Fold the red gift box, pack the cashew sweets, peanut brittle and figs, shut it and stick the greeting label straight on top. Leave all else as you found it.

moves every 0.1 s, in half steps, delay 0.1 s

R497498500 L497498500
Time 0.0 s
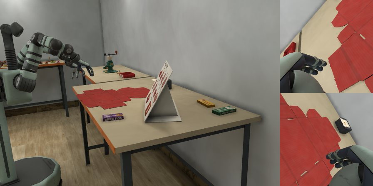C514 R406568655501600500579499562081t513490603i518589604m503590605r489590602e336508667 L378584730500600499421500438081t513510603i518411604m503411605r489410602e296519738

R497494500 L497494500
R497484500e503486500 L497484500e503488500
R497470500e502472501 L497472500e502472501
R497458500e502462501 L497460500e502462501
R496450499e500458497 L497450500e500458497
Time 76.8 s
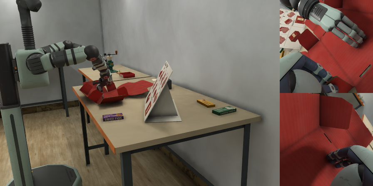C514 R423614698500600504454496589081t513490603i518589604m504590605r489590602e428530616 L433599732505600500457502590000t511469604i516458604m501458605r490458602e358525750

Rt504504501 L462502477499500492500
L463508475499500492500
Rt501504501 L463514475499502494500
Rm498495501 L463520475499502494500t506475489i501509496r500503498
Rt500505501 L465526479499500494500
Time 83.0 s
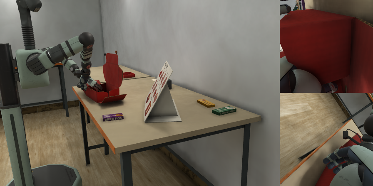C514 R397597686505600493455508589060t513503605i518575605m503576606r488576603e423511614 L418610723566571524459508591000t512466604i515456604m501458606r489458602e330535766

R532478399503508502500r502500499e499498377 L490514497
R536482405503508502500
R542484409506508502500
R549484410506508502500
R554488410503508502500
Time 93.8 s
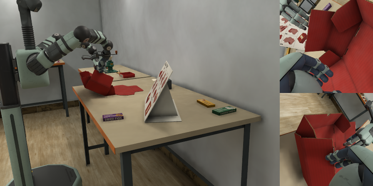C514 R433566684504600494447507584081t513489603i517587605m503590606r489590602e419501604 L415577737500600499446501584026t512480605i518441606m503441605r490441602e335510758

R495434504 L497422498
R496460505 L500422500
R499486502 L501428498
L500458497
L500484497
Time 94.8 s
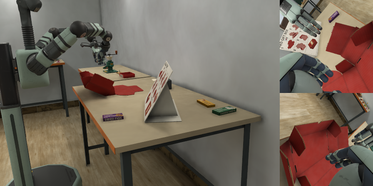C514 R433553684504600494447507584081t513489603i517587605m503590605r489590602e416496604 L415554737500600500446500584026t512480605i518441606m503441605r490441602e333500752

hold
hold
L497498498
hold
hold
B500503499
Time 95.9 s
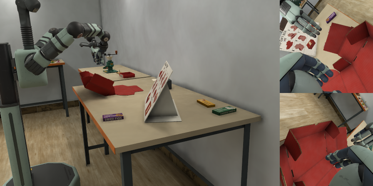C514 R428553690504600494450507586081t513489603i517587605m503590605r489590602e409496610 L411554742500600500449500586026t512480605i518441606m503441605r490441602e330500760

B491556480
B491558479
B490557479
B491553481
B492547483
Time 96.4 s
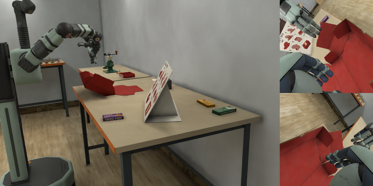C514 R413553708504600493456508590081t513489603i517587605m503590605r489590602e389496628 L400554762500600499456501590026t512480605i518441606m503441605r490441602e322500784

B494538486
B495527490
B497516494
hold
hold
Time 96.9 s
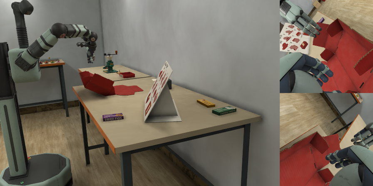C514 R407553717503600493460508591081t513489603i517587605m503590605r489590602e378496640 L396554772500600499459501591026t512480605i518441606m503441605r490441602e318500799

hold
hold
hold
hold
hold
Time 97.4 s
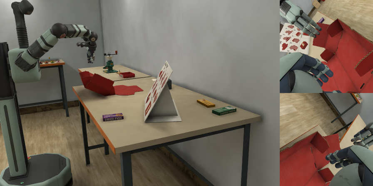C514 R407553717503600493460507591081t513489603i517587605m503590605r489590602e378496640 L396554771500600499459501591026t512480605i518441606m503441605r490441602e318500799

hold
R490532527503504500500 L511506488500502500500t501499500i500501500m500501500r500501500
R483566557506506502500 L523514479
R483588557505506504500 L527520477500504500500m500501500
R486598542506508502500 L525522479t500499500
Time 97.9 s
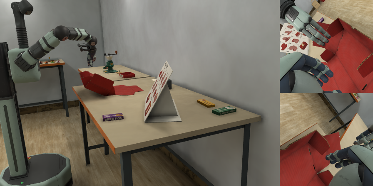C514 R405563725502600496462505593081t513489603i517587605m503590605r489590602e381500643 L399556768500600499461501592025t513480605i518442606m503442605r490442602e321501798

R487604528509508502500 L523524479500504500500
R489604514508508503500 L520524480
R492606507506508502500e528572506 L516528482501502498500
R495604504506506502500 L516532485501504498500
R496584499504504501500 L515534486
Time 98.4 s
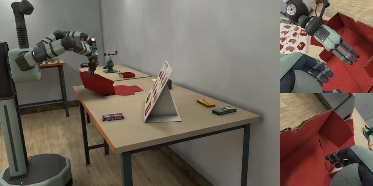C514 R402595731499600502470498595081t513489603i517587605m503590605r489590602e390520647 L406565763500600500464500593024t513479605i518442606m503442605r490442602e330505794

R494564498 L511534488500504500500
R488550496 L508534489
R485544494 L506536492500502500500
R485542494 L506536492500504500500
R488538496 L505536494
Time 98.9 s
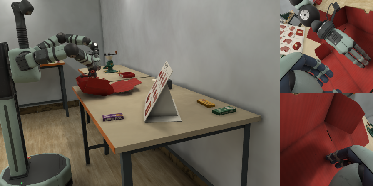C514 R400608731499600502470497595081t513489603i517587605m503590605r489590602e391526648 L409574761500600500467500594024t513479605i518442606m503442605r490442602e334509793

R492534497 L504538495500502500500
R495528496 L501538496501504498500
R497520498 L500538497
R496522495 L500536497500502500500
R498524496m500500501 L500524500
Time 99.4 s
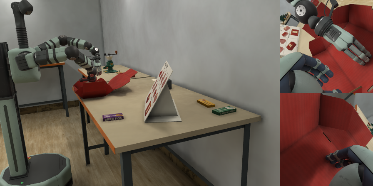C514 R399614731500600504470496595081t512488603i517587605m503589605r489590602e392530648 L410584760500600500470500595024t513479605i518442606m503442605r490442602e337514793

Rt500502501
Rt500503501m500501501
Rt500504501m500502501
hold
Rt500505501
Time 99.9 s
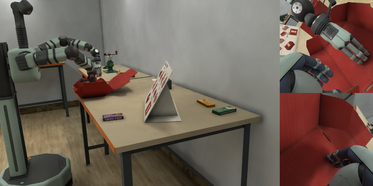C514 R399614731500600505470496595081t513487602i517587605m504589604r489590602e392531648 L410587760500600500470500595024t513479605i518442606m503442605r490442602e338516792

Rt500505502m499502502 L502498501
Rm499503502 L503498502
Rt499505502 L503500502500502500500
hold
Rt500506502
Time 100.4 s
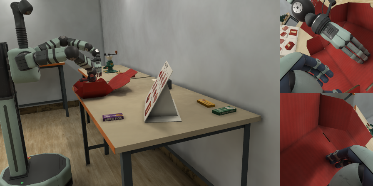C514 R399614731500600505470495595081t513488603i517587605m504589606r489590602e392531648 L410586760500600500471500596024t513479605i518442606m503442605r490442602e339516792

L499500502
L498510506
L498528513
Rm498503500 L498540516
L498540509
Rt499506501 L499536504
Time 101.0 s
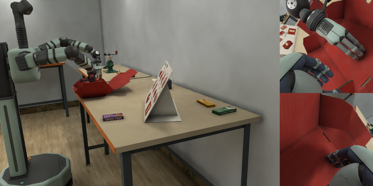C514 R399614731500600505470495595081t513489603i517587605m504589605r489590602e392531648 L410592762500600500471500596024t513479605i518442606m503442605r490442602e339520793

Rt499507502 L499534502
L500526500
hold
hold
hold
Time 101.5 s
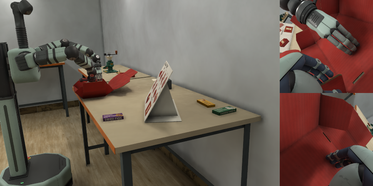C514 R399614731500600504470496595081t513489603i517588605m503589605r489590602e392531648 L410599762500600500471500596024t513479605i518442606m503442605r490442602e340523793

Rt500508502 Lt500496500i500504500m500503500r500504500
Lt500494500i500506500m500505500r500505500
Li500506500r500505500
Lt500495500i500506500m500505500r500505500
Lt500495500i500506500m500505500r500505500
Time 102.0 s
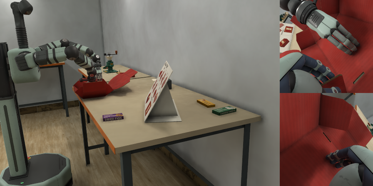C514 R399614731500600504470496595081t513489603i517588605m503590605r489590602e392531648 L410599762500600500471500596014t513474605i518448606m503447605r490447602e340523793

Rm499503501 Lt500495500i500506500m500505500r500505500
L499502502t500495500i500507500m500505500r500506500
Lt500494499i500506499m500505500r500506500
Rt500509502 Lt500494499m500505500r500505500
Lt500499499i500502499m500505500r500501499
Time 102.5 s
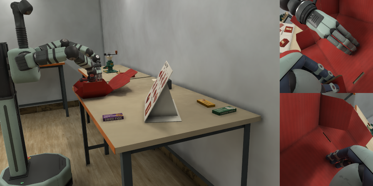C514 R399614731500600504470496595081t513489603i517588605m503590605r489590602e392531648 L410599762500600500471500596001t513468605i518456606m503454605r489455603e340523793

Lt501489496i499507498m500501499r500503499
Lt502479491i498512495m501503497r501504498
Lt503472487i498515493m501505496
Rm498503500 Li499515493r501504498
L502500501t504474488
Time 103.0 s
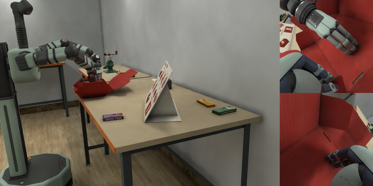C514 R399614731500600504470496595081t513489603i517588605m504590605r489590602e392531648 L410599762500600500471500596000t512467604i517457606m504455605r490455603e340523793

Rt500510503
Lt503475488
Rt500511502
Rm499502500
hold
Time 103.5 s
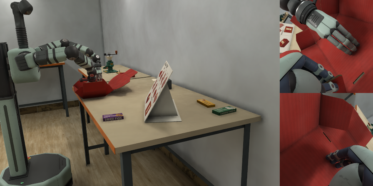C514 R399614731500600504470496595081t513489603i517588605m503590605r489590602e392531648 L410599762500600500471500596000t513466604i518457606m504455605r490455602e340523793

Rt500510502 L496502499499500494500
R497524498t500509502 L486504492499500484500e476508529
Rt500507502 L477506488497500480500e463508540
Rt500506501 L470510487496500485500e465504534
Rt500505500m498501501 L468516486497500490500e475506524
